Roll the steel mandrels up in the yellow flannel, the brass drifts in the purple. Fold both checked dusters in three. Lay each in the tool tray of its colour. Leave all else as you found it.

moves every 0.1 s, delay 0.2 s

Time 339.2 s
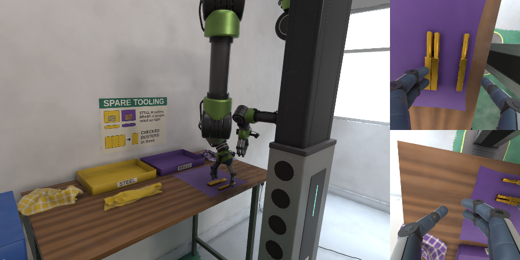C512 R570596557500600500445500416024t500479645i512520646m488520647e628529490 L537616512500600500567500425092t500555645i512446647m488446647e520535443

L494502505
L496502504
hold
hold
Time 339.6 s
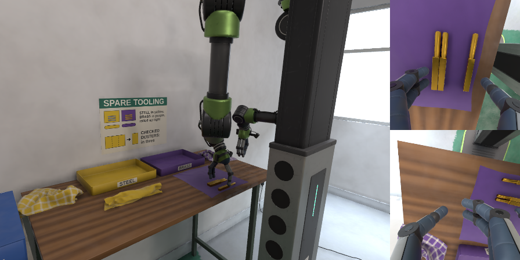C512 R570596557500600500445500416024t500479645i512520646m488520647e628529490 L535617514500600500567500425092t500555645i512446647m488446647e520535445

hold
L500500499
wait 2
L501503501
L501505502
L502508503
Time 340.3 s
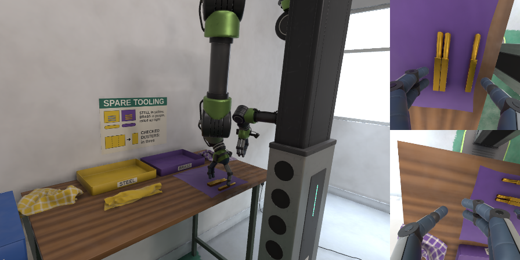C512 R570596557500600500445500416024t500479645i512520646m488520647e628529490 L535617515500600500567500425092t500555645i512446647m488446647e520535446

L502509503
L502510502
L502509501
L502506500
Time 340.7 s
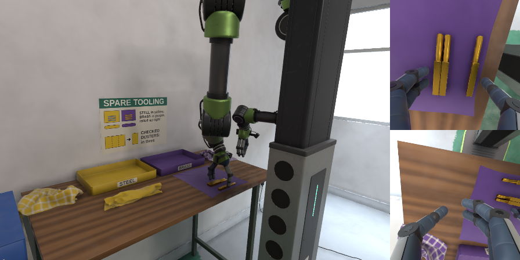C512 R570596557500600500445500416024t500479645i512520646m488520647e628529490 L535620516500600500567500425092t500555645i512446647m488446647e520535448

L501503499
hold
hold
L501500498
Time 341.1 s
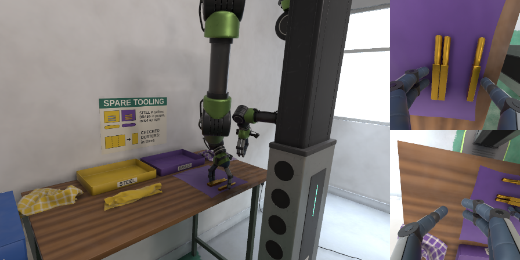C512 R570596557500600500445500416024t500479645i512520646m488520647e628529490 L536621516500600500567500425092t500555645i512446647m488446647e520535449

L502500497
L504500495
L506500493
L507500492
L507499492
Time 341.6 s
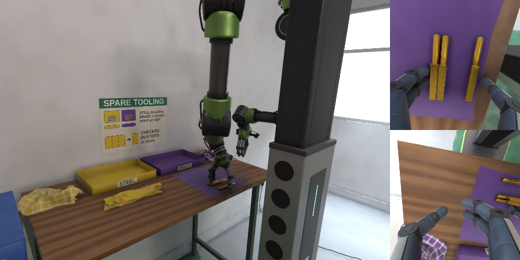C512 R570596557500600500445500416024t500479645i512520646m488520647e628529490 L537622515500600500567500425092t500555645i512446647m488446647e520535448

L507499492
L507500491
L508500491i500501500
L508500491
